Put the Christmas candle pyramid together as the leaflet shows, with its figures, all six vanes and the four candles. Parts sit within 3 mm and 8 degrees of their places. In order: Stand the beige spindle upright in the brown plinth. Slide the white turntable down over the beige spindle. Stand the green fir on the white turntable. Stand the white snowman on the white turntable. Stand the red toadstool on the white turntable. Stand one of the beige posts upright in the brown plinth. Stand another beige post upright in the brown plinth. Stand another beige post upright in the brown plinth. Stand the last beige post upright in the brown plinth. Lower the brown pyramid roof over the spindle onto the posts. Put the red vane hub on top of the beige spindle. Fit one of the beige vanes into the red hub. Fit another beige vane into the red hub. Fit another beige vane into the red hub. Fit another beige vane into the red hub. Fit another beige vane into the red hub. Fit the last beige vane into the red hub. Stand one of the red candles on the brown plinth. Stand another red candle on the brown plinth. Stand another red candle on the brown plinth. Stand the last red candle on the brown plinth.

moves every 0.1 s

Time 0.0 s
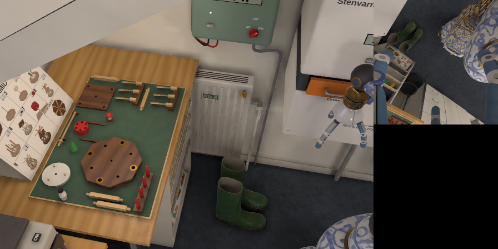C550 R621747450499600500504501400142t500418647i571541647m429541647e667686382

hold
B502500500
B506499498
B511498497
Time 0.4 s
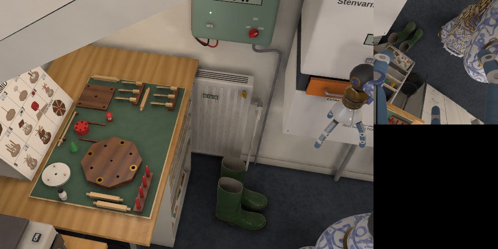C550 R620747450499600501504501400142t500418647i571541647m429541647e666686382

B517497495
B523496493
B530494492
B535493491
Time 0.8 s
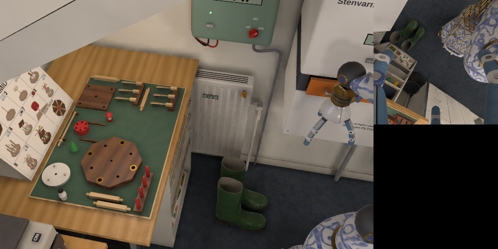C550 R613747452499600501502501400142t500418647i571541647m429541647e656686383

B539493489
B543492488
B547491487
B551490486
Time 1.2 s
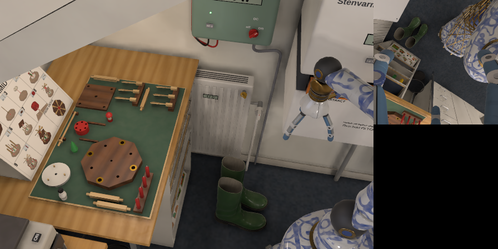C550 R595747457499600501498501400142t500418647i571541647m429541647e639686386

B553490485
B555490485
B555490485
B556489484
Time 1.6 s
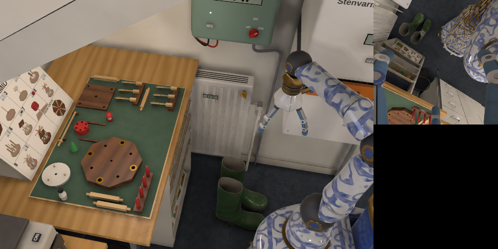C550 R575747464499600501494501400142t500418647i571541647m429541647e616686391

B556489484
B555490485
B554490485
B552490486
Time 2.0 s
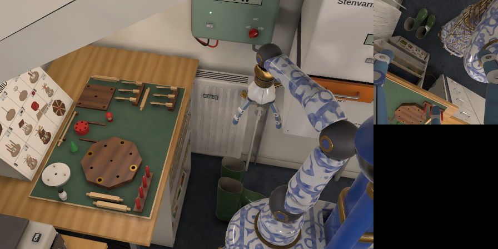C550 R558747470499600501490501400142t500418647i571541647m429541647e594686397

B548491487
B545492488
B541492488
B536493490
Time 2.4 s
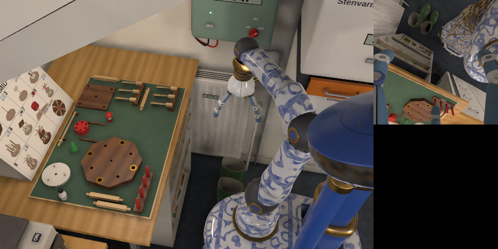C550 R541747478500600501486501401142t500418647i571541647m429541647e575686403

B531494491
B526495493
B521496494
B515498496
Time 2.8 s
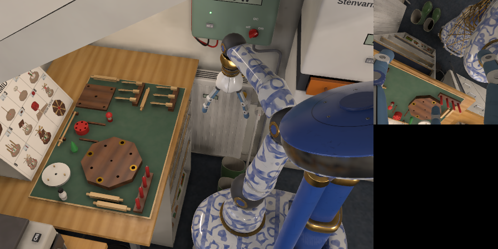C550 R533747482500600501484500401142t500418647i571541647m429541647e564686406

B509499498
B505498499
B510491500
B521481500
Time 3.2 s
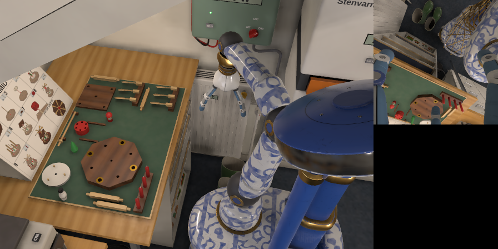C550 R530746485499600501484501401142t500418647i571541647m429541647e561686409

B532472500
B536468500
B534470500
B526477500
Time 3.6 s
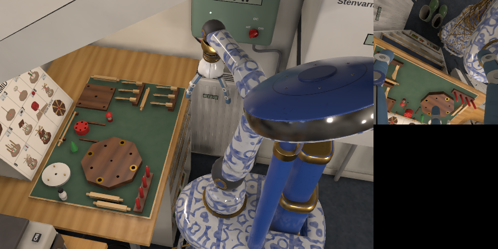C550 R517747500500600501484500401142t500418647i571541647m429541647e549686423

B514488500
hold
hold
hold
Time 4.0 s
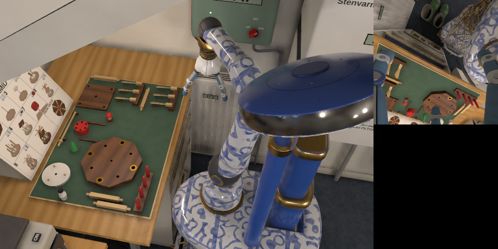C550 R516747502499600501484501401142t500418647i571541647m429541647e546686426

hold
hold
hold
R500496500e500496500
R500489500e500489500
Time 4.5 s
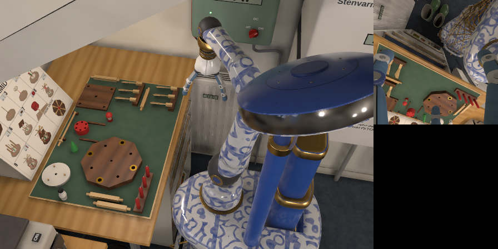C550 R516746502499600501484501401142t500418647i571541647m429541647e546686426

R500484500e500484500
R500485500e500484500
R500491500e500490500
hold
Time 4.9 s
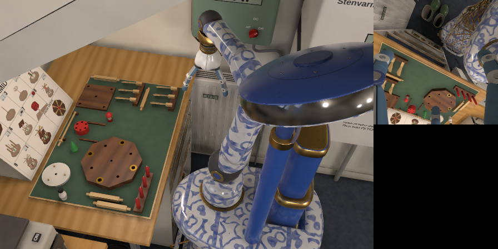C550 R516741502499600501484501401142t500418647i571541647m429541647e546680426

hold
hold
hold
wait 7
R499500500500504500500
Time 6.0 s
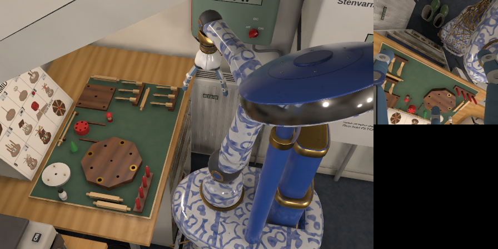C550 R516741502499600501483501401142t500418647i571541647m429541647e546680426

R498500500500509501500t500503500i498499500m502499500
R495502500500519501500t500508500i493496500m507496500
R492503500500528501500t500512500i490494500m510494500
R486504501500535502500t500510500i491495500m509495500
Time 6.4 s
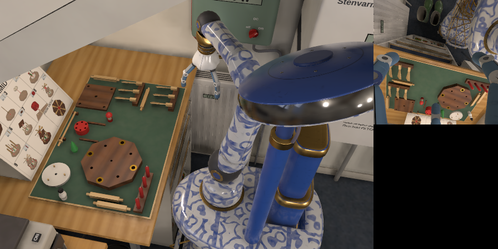C550 R513741502498600501454500411127t500429647i562536647m438536647e545680426

R481506501499538503500t500508500i491495500m509495500
R476508502499539503500t500506500i491495500m509495500
R471509502499539502500t500505500i491495500m509495500
R468510502499536502500t500506500i491495500m509495500
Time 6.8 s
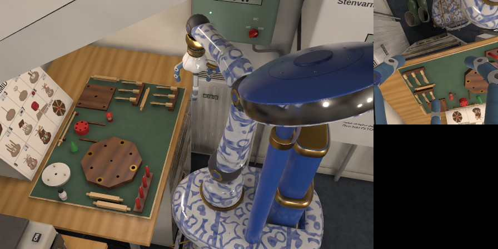C550 R502745502495600501414497450105t500437647i551530647m449530647e541679428

R466512502499535503500t500507500i491495500m509494500
R464512502499534503500t500508500i491494500m509494500
R462512502498533503500t500508500i490494499m510494499
R461513503498531503500t500508500i490494495m510494495
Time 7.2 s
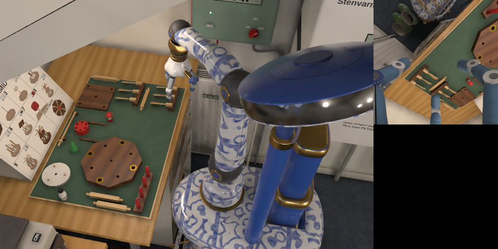C550 R489749502493600502401493491084t500445647i542524647m459524647e534679432

R461514503498530503500t500508499i489494490m511494490
R460514502498530503500t500508499i489494487m511494487
R458514502498530503500t500510495i490495491m510495491
R458514503498529503500t500511490i491495495m509495495
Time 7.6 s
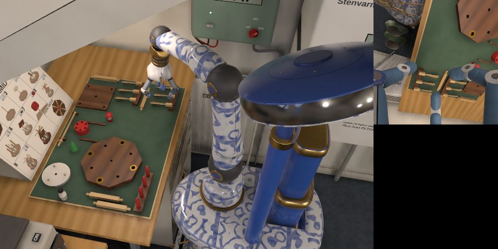C550 R470756502490599502408490539051t500459644i526515633m474515634e525679437

R457514503498529503500t500513488i491495499m509495499
R457515503498529503500t500512491i495497499m505497499
R456515503498529503500t500509496i496497500m505497500
R457516503498528503500t500506499i496498500
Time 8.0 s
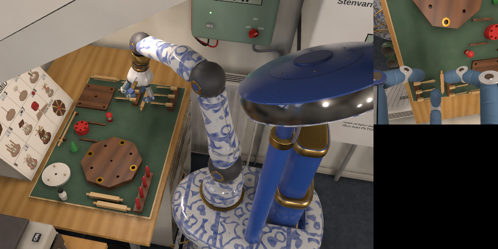C550 R452762503488599502432490573031t500473633i519511633m481511633e514681443

R457516502497528503500t500504500i497498500
R457516503497528503500t500504500
R457516503497527503500t500506500
R457516503497528503500t500504498i497498498m504498498
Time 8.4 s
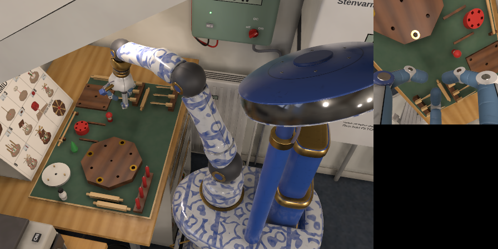C550 R434769503486599502467493594024t500479633i517510633m483510633e501686447

R457516503497528503500t500502500i499500500m501500500
R458516503497528503500t500502499i497498499m503498499
R459516503497528504500t500501501i501501501m499500501
R459517503497529504500
